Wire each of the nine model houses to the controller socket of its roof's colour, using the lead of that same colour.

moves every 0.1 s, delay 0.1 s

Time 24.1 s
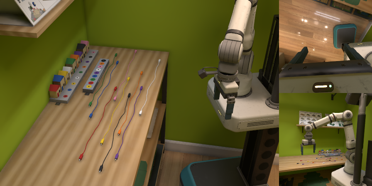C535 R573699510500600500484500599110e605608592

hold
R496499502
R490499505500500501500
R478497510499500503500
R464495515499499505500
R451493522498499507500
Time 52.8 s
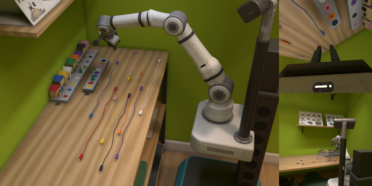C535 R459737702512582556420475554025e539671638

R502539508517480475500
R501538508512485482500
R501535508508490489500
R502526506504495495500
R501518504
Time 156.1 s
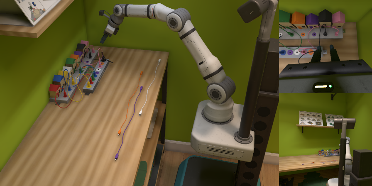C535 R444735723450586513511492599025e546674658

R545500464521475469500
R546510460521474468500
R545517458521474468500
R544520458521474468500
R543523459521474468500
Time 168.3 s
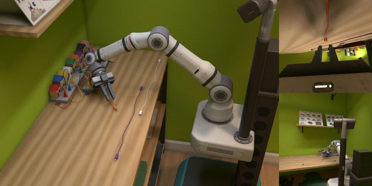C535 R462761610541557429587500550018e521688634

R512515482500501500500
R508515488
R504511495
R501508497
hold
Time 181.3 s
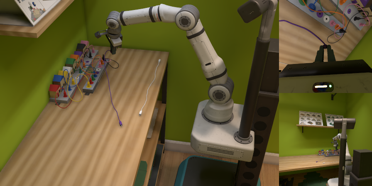C535 R457733687487595529463468587010e551663636

R444494547481524529500
R448508540482522527500
R452523532484519524500
R459540520488514517500
R467551511493509511500
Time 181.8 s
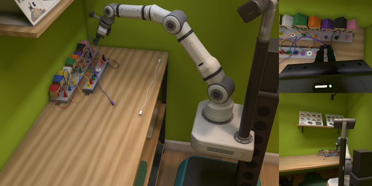C535 R431733709451586512511492599010e539677653

R475553504497504505500
R483546501499502502500
R490532500
R496519499
hold
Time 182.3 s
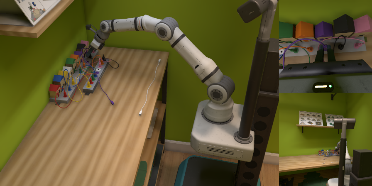C535 R420755713444582512520500598010e531688659

R500502499
hold
hold
hold
R501502499
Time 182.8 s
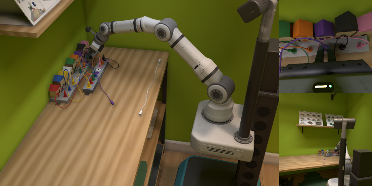C535 R419757713444582512520500598010e530688659

R501506499
R501507500
R501507500
R500506500
R500506500
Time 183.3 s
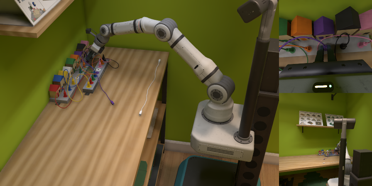C535 R420760713444582512520500598010e530688659

R500508500
R500510500
R500513500
R500515500
R500518500
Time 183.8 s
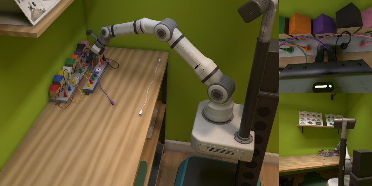C535 R420762713443581512520499598010e530689659

R500519500
R500518500
hold
hold
R500511500
R500505499
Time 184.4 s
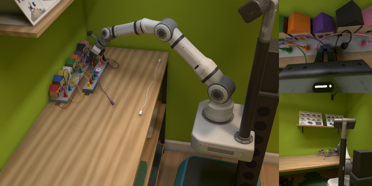C535 R420763713441580512520500598010e530689659

R501501499
R501498499
hold
hold
R501499499500499500512
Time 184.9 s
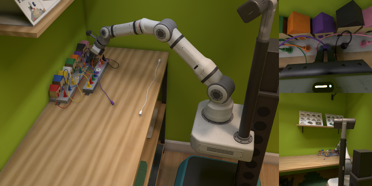C535 R420763713444582512520500598010e530689659

hold
hold
R502498499
R504496499
R507491499
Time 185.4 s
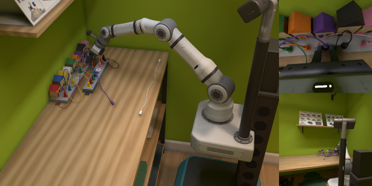C535 R420763713444582512519500598022e530689659

R515478497
R524465496
R534451493499501499500
R540445491497502497503
R541447486494504492500
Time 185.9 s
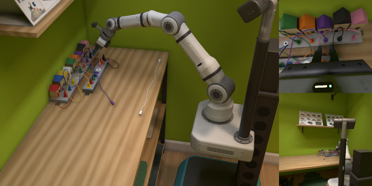C535 R431747711444582511520500598022e539678656

R539455479490507487500
R532471464486511480500
R526485449482513476500
R519499433479515472500
R516506424478516471500
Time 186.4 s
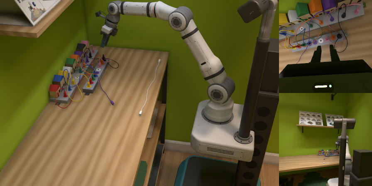C535 R447730693470595498538514592025e546669648

R514509418478516470500
R513508417477516470500
R512507418477515470500
R511508420478515471500
R511513427478515472500
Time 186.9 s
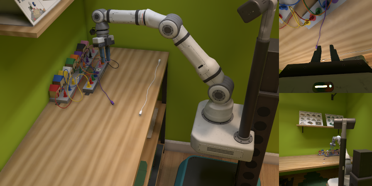C535 R453734653513592463569518570025e535676643

R509520436479515472500
R507534450480514474500
R505545462482512477500
R504549475486509483500
R503544485491506489500
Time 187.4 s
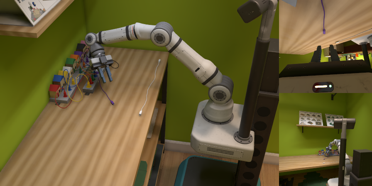C535 R457749627534564431588504547025e525685640

R502532491496503495500
R502519495
R501508498
R501502500500500500500
hold
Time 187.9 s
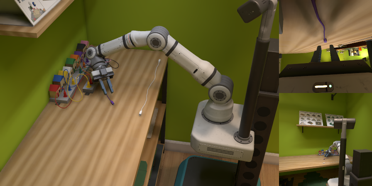C535 R458761623535558426590500543025e520691641

R500500500
hold
R501501497500500500493
R504504492
R507507485
R510510479500499500500
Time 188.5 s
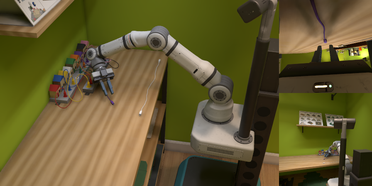C535 R459762621536557426590500543018e520691641

R510513479
R507514485500499500500
R504512493
R502509497
R501506498
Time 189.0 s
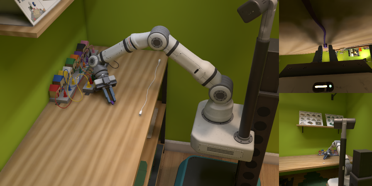C535 R462768614536557427590500544018e521689637

hold
R500503499500500500482
hold
hold
hold
hold
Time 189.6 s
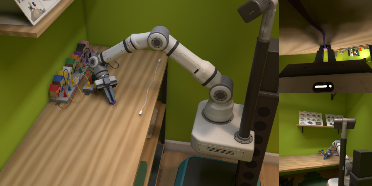C535 R463768614537557426589500545010e520689637

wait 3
R499498499
R499492500501500501500
R498478504503498504500
R496464511505496507500
R491454521510493513500
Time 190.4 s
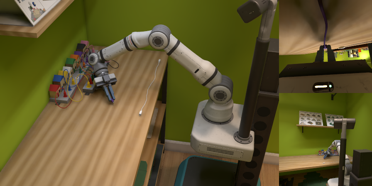C535 R462763615536560429589502546010e522687637

R487450531514490519500
R482447540518487525500
R477449547521485528500
R472458554522485528500
R469468559522485528500
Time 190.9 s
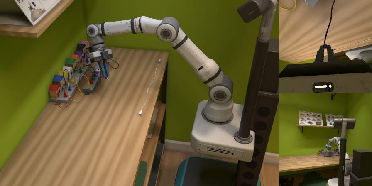C535 R453738633519588456573517566010e531677635

R465478567522484529500
R462484571522484530500
R462490571522484530500
R465496565522485529500
R474510552522485528500
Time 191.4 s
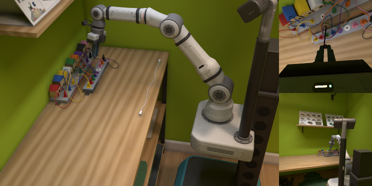C535 R436728667479597492543516589010e535674640

R485526537520486527500
R500543519516489522500
R512552507512493516500
R516552499507496509500
R515544497
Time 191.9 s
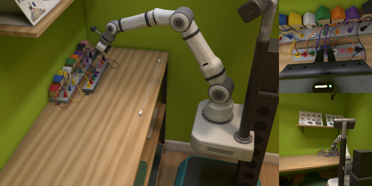C535 R434745680445583511521501598010e547666639

R509530498
R504518499
R501507500
hold
hold
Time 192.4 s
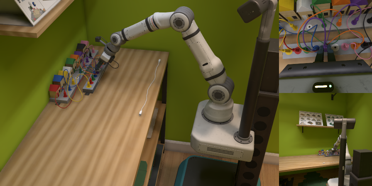C535 R437756679444582511520500598010e547666640

hold
R501504499
R501507499
R496507500
R489504502
R483502503
R483501503
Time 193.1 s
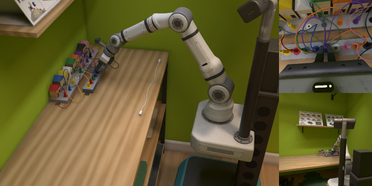C535 R435758679444582511520500598010e545668640

R495500501
R508499499
R516499497
R515500497
R510500498
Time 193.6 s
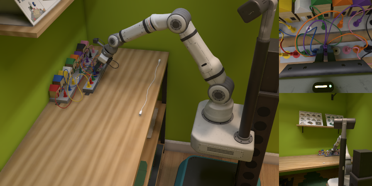C535 R434758680444582511520500598010e544668640

hold
hold
hold
R500499500500492500500
R499498500500485500500
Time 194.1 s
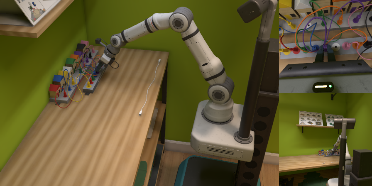C535 R437758679444582511520500598010e546667640

R499498501500481500500
R500499501500481501500
R500499500500481501500
R500499501500481501500
R499499500500481500500
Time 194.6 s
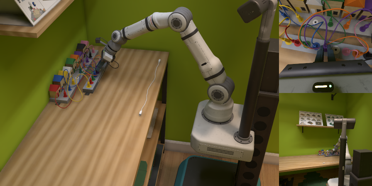C535 R437758679443582495491500600010e545669644

R500500501500483500500
R500500500500489500500
R501500500500495500500
hold
hold
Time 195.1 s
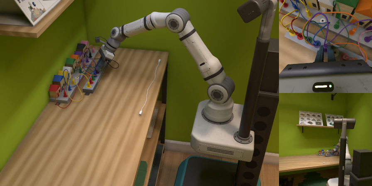C535 R437758679446582482468500595010e543672648

hold
R500500500
R500501501
R500503501
R500505501
R500507500
R500509500
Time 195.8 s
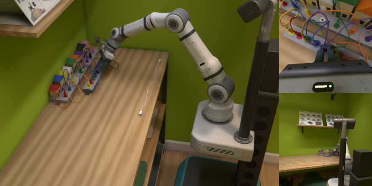C535 R437759680446582482468500595010e543672649

R500512500
R500515500
R499517500
R499519500
R499517500
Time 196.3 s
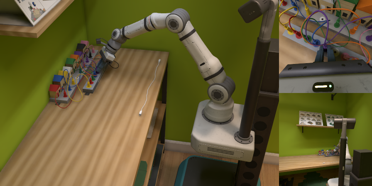C535 R437761680444581481468500595010e542672649

hold
hold
R499510501
R499505501
R500501501
R500499501
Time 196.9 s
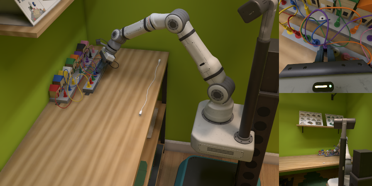C535 R437761680445581481468500595010e542673649

R500498501
hold
hold
R500499501500500500512
R500500501
hold
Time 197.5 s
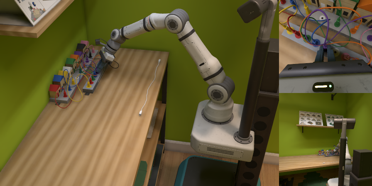C535 R437761680446582481468501595010e542673649

R501499500
R503495500
R506490502
R514479505
R522469507501500500500
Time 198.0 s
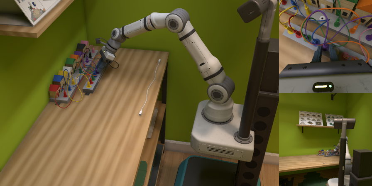C535 R438759680446582481468500595022e543672649

R530457510503499498500
R535453512506497495503
R541458514511493489500
R547469515517489484500
R554486518524485478500
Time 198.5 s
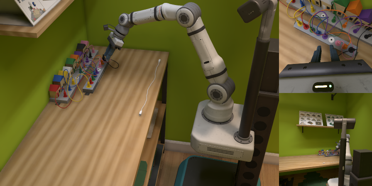C535 R453740685452587486463495593025e556663645

R560501521528482475500
R564513522530481473500
R565518523530481472500
R566520522531480472500
R565519523531480472500
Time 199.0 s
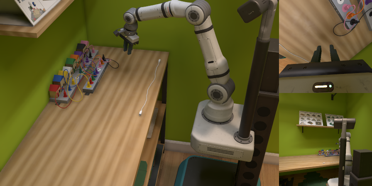C535 R483740695491597520433479571025e565657637

R565517523531480472500
R563516523531481472500
R555518521528483475500
R545521518523486479500
R532525515516490485500
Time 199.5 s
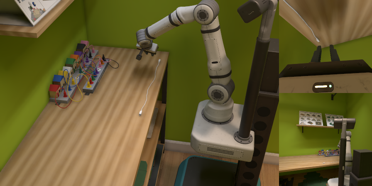C535 R514749705517572567407490535025e573654631

R521526512510493491500
R510522508505496496500
R504516505
R501508502501500499500
R500503500
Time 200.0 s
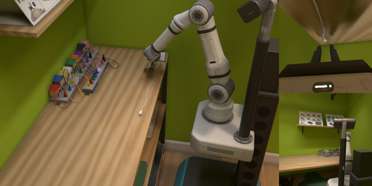C535 R524760711518558579403500523025e567656634

hold
hold
hold
R501502506500500500493
R503505512500499500500
R505509520500498500500
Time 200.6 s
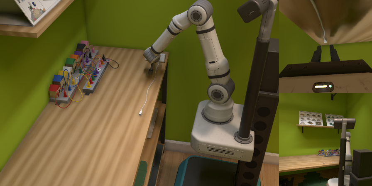C535 R524761711519557580403500523025e566656635

R506511523
R504513520500499501500
R502514513500499501500
R501511505500499500500
R501508502
